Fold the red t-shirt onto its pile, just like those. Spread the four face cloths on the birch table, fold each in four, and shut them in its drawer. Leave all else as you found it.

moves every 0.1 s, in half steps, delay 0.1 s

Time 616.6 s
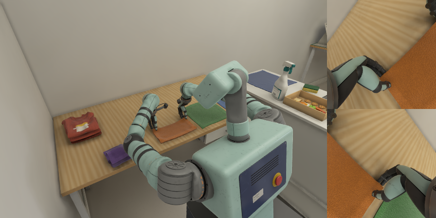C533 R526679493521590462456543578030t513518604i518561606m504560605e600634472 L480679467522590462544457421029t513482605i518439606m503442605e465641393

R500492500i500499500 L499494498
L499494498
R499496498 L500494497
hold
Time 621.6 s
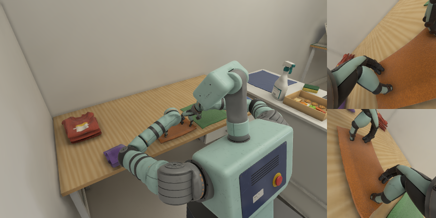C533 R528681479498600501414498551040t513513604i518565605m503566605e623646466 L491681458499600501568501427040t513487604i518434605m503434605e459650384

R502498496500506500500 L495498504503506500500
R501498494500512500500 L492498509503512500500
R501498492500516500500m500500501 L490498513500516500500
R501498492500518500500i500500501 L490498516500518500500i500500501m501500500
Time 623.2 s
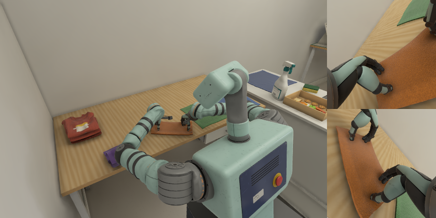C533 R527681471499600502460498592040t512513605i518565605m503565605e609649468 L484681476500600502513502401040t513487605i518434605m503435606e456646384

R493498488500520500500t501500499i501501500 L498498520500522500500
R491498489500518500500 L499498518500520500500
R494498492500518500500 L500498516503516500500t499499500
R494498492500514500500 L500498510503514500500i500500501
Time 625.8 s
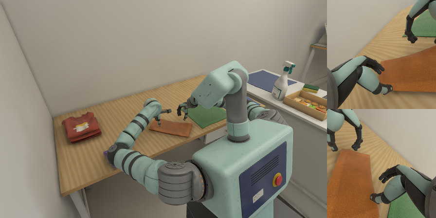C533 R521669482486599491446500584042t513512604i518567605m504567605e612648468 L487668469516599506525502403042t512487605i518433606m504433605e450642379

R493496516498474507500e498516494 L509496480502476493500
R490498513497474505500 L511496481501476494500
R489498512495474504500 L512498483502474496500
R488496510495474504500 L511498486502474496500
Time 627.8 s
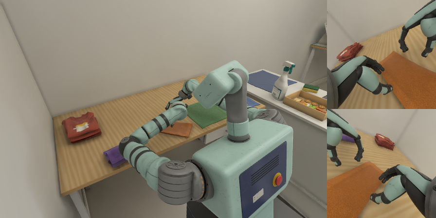C533 R509668489493595469401499517042t513512604i518567605m504567605e596649467 L499668462513595528588501453042t512487605i518433606m504433605e460641389

hold
R499502496503500500500 L499504498
R499510493 L500510500500500503500
R498516491503498500500 L501514502498500504500
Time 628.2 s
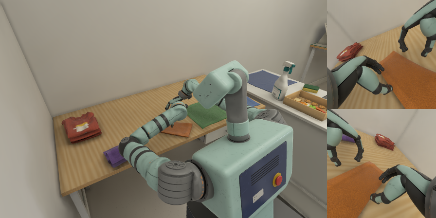C533 R508669489493595470401498516042t513512604i518567605m504567605e596649467 L499669462513595528588501453042t512487605i518433606m504433605e460642389

R495516491504498502500 L501516502
R494518489504498502500 L500520500500502503500
R496520488506498501500 L500520500498502504500
R496520488506498501500 L498520501498502504500
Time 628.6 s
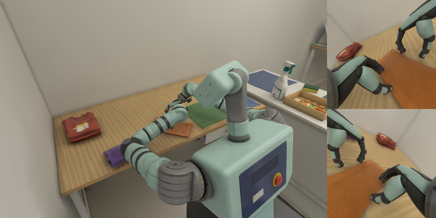C533 R508673488493596472401497515042t513512604i518567605m504567605e596652466 L499673463511596527588503453042t512487605i518433606m504433605e461644389

R497518490504498502500 L500518503498502504500
R497516493504498502500 L500514500
R497512493 L500512500498500501500
hold
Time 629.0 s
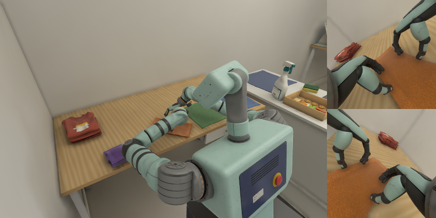C533 R507678486492597476401496513042t513512604i518567605m504567605e597655465 L499678463508597525587505452042t512487605i518433606m504433605e463646389

hold
hold
R500498497 L500498497
R500502497 L500500497
R500502497 L502500499
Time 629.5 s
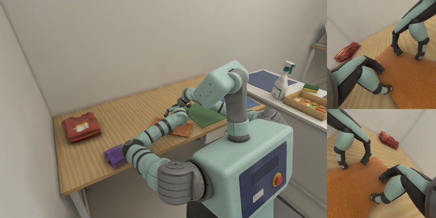C533 R506679486492597476401496513042t513512604i518567605m504567605e597656464 L499679464508597524587505452042t512487605i518433606m504433605e463646389

R499502496 L502500499
R499502496 L500500497
R499502496 L500502497
R500502497
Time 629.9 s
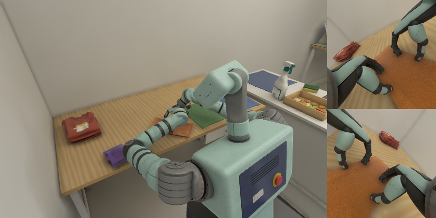C533 R506681485492597476401496513042t513512604i518567605m504567605e597657464 L499680464508597524587505452042t512487605i518433606m504433605e463647389

R500502497 L502500499
R500502497 L502500499
Rm500500501
Rt500499501 Lt501501500
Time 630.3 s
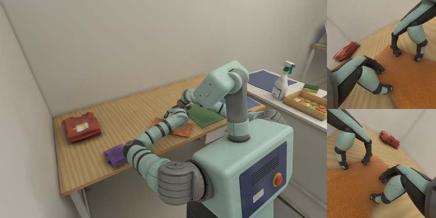C533 R506682485492597476401495513042t513512604i518567605m504567605e597657464 L499681464508597524587505452042t512487605i518433606m504433605e464647389

L499498498
Rm499500501 Lm499501500
Rt500505500i500495500m500495500 Lt500495500i500506500m500505500
L500500497
R500502497m500494500 Li500506500m500505500
Rt500505500i500496501m500495500 Lt500496500i500507500m500505500
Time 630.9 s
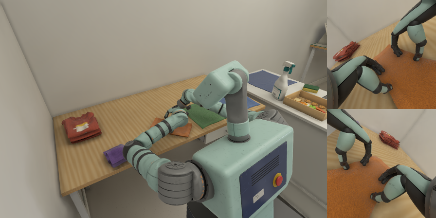C533 R506681485492597476401495513035t513515605i518563605m504563605e597657464 L499681464508597524587505452035t513485605i518438606m504437605e463647389

R500502497t500505500i500496501m500495500 L500500500t500496500i500507500m500505500
Ri500496500m500495500 Lt500496500i500507500m500505500
Rt499505500i500493500m500495500 Lt500495500i500507499m500505500
Rt499506500i500493500m500495500 Lt499495500i500507499m500505500
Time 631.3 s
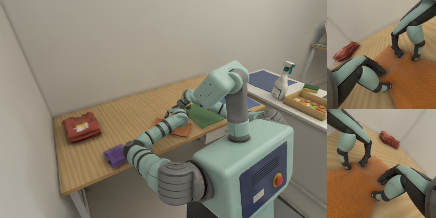C533 R506681485492597476401495513028t513518605i518559606m504559605e597657463 L499681464508597524587505452026t513482605i518445606m504442605e464647389

Rt499506500i500494500m500495500 Lt499495500i500507500m500505500
Rt499507499i500493499m500495500 L502502499t499494500i500505500m500505500
Rt500507499i500492499m500495500 Lt500494500i500506500m500505500
Rt500507499m500495500 Lt500493500i500507500m500505500
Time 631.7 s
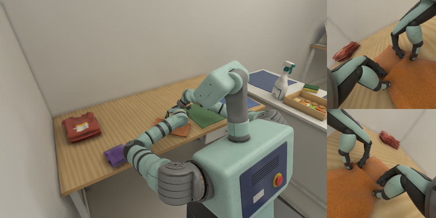C533 R506681485492597476401495513017t513523605i518552606m504554605e597657464 L499681464508597524587505452016t513477605i518452606m504446605e464647389

Ri500495500m500495500 L499500498t500493499i500507499m500505500
R502504499t499505500i500495500m500495500 Lt500492499i500507498m500505500
Rt499505500i500495500m500495500 L500502497t500492499i500507498m500506500
R502502499t499506500i500494499m499500500 Lt500497499m500506499
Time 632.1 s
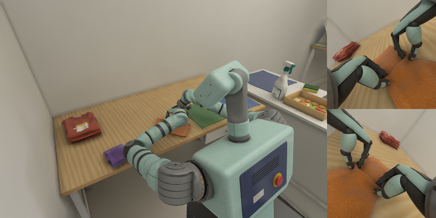C533 R506682485492597476401495513008t513527605i518546606m504550605e597657463 L499681464508597524587505452008t513474605i518456606m504450606e464647389

Rt499508499i500493498 Lt500495499i499502499m500502499
Rt500505499i500496499m500499500 Lt501482494i498511496m500506497
Rt501517494i499490496m500494498 Lt503469487i497518491m500510495
Rt503529487i497482491m501489496 Lt504461480i496523487m500514493
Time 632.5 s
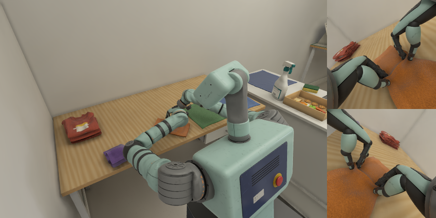C533 R506681485492597476401495513006t513528606i518544606m504550605e597657463 L499681464508597524587505452006t513474605i519459605m504452605e464647389

Rt504537480i497476487m500486494
R502504499t504535480
Lm503509495
Rt504535481i497476487 Lt505463480i496524486
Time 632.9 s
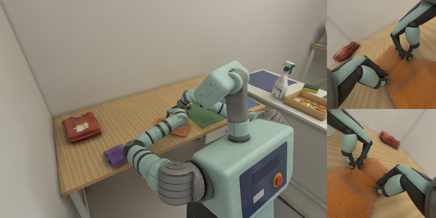C533 R506682485492597476401495513000t513531605i518543606m502544604e597657463 L499681464508597524587505452001t513471605i518458605m501457604e464647389

L499502498
Rt504535480i497475486
Rt504536480m503491496
hold
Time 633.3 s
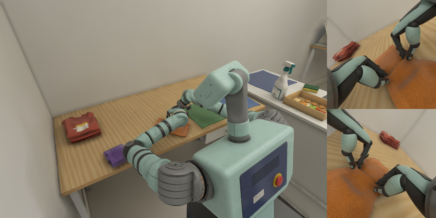C533 R506682485492597476401495513000t514531605i518542606m501543604e597657463 L499681464508597524587505452001t513471605i518458606m505457604e464647389

R502504499
hold
hold
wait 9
R502492499500498500500 L500492500
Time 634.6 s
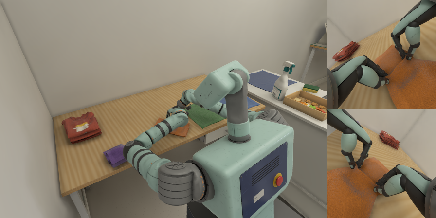C533 R506682485492597476401495513000t514531605i518542606m505543604e597657463 L499681464508597524587505452001t513471605i518458606m505457603e464647389

R502478499 L502478499
R500468497 L500468497m499509496
R502462496 L499462496
R502460496 L503460495
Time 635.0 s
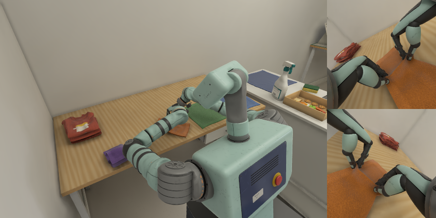C533 R506677485492597476401495512000t514531605i518542606m505543604e597655465 L499677464508597524587505452000t513470605i518458606m503458603e463645390

R501458494 L503460495
R501458494500500497500 L501460494499500498500
R503458495 L502460493499502498500
R507456489497504497500 L502456490499506496500
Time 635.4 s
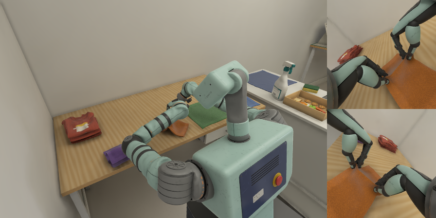C533 R506668484493597476401496512000t514531605i518542606m505543604e597651467 L500668464509597524587504451000t513470605i518458606m502458604e463641391

R512454483498510494500 L503452485499510496500
R517454473498514494500 L504452479498514494500
R522452470497520493500 L507454474497520493500
R524456466495524491500 L509458472497524493500
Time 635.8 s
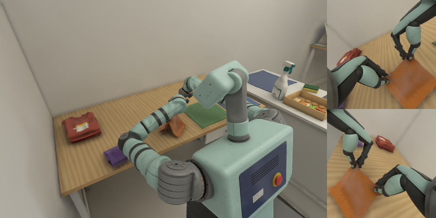C533 R510659480495597475402500521000t514531605i518542606m505543604e600645469 L501659461515597521582500443000t513470605i518458606m502458603e460636390

R525466461495524491500 L507464471495524491500
R525476461497522493500 L509476472495524491500
R524484463495522494500 L509484472495522494500
R524490463495522494500 L510490471495522494500
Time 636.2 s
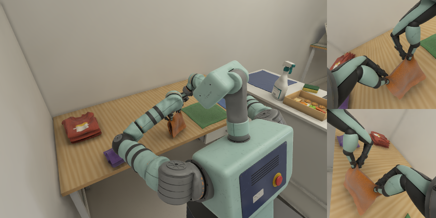C533 R515652472496596473408507539000t514531605i518542606m505543604e606638471 L503652455524596515570493429000t513470605i518458606m502458603e455635387

R525492461495522494500e517488502 L512492470495522494500
R526492459493522495500 L512494470495522494500
R526492459493522495500 L512494470495522494500
R526494459494520492500 L515494470493520495500
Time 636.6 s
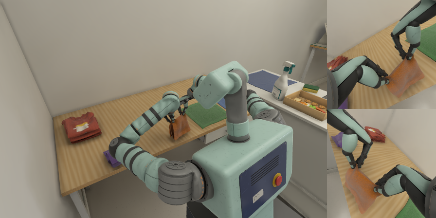C533 R521651464495595470417512554000t514531605i518542606m505543604e611634471 L506651448530595507557488419000t513470605i518458606m502458603e452636384

R526496456494518492500 L516494469493520495500
R526496456492518493500 L516496466492520493500e498516491
R526498456491518495500 L516500466492518493500
R528504452489516493500 L520506461491516492500
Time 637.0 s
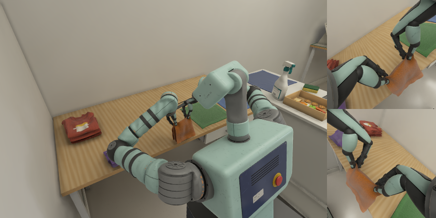C533 R527651454494594466426519565000t514531605i518542606m505543604e615628472 L509651441534594497543481412000t513470605i518458606m502458603e451638382

R530508448488516492500 L523508458488516492500
R525512451489514493500e504496499 L521512462489514493500
R521516460492510493500e503504500 L518516468491512495500
R514518473493506495500e503508500 L512518477
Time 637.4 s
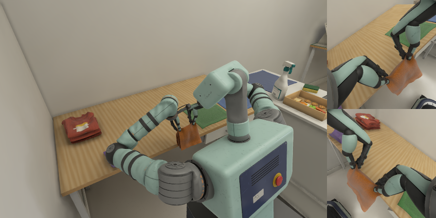C533 R533654444494591459435528571000t514531605i518542606m505543604e618625471 L514654433538591486532472409000t513470605i518458605m502458603e450640379

R509520485e502514499 L506520488496502498500
R504524492e502522499 L504524492
R502528493e500526497 L503528495
R502532496e502528496 L502532496
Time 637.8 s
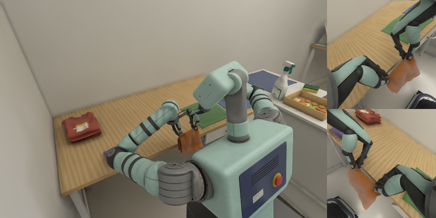C533 R534659441495590458437530571000t514531605i518542606m505543604e619627471 L515659430539590483530470409000t513470605i518458605m502458603e450644378

R502534496e503530495 L500534497
R500534497e501530494 L500534497
R500528497e501528494 L500528497
R500516497 L500516497
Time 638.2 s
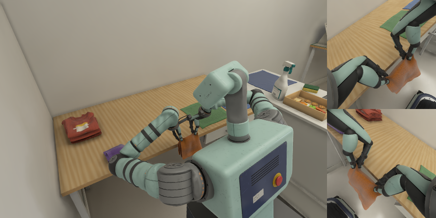C533 R535667440495590457437530571000t514531605i518542606m505543604e620633470 L516667430539590482530469409000t513470605i518458605m502458603e451651375

hold
hold
hold
R488496492500502500500 L488496492
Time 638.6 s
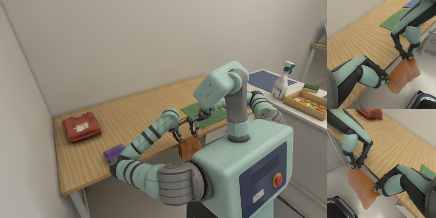C533 R535669440495590457437530571000t514531605i518542606m505543604e620635470 L516669430539590482530470409000t513470605i518458605m502458603e452653374

R476496486 L476496486e488510476
R469498481 L469498481e486512470
R467496478 L467498478e482508468
R466496476 L466496476
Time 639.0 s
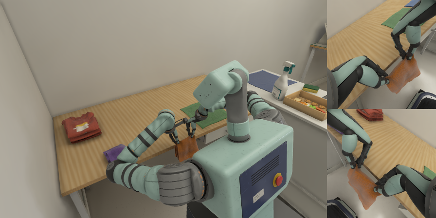C533 R529669437495590457437530572000t514531605i518542606m505543604e614636471 L510669427539590483530470409000t513470605i518458605m502458603e449655370

R463496476 L463498476500502500500
R460498476 L460498476
R459498474 L459496474
R456496474500502500500 L456496474e485506456
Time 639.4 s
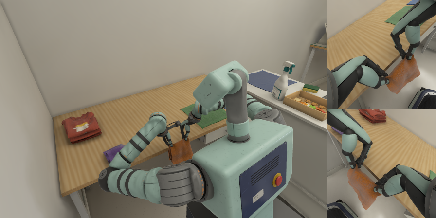C533 R520669433495590457437530572000t514531605i518542606m505543604e602636471 L501669422539590483529470409000t513470605i518458605m502459603e444655361

R456496474 L456498474e486510454
R455498472 L455500472e487506452
R452498472 L453498474e485504450
R452498472 L452498472e488502450
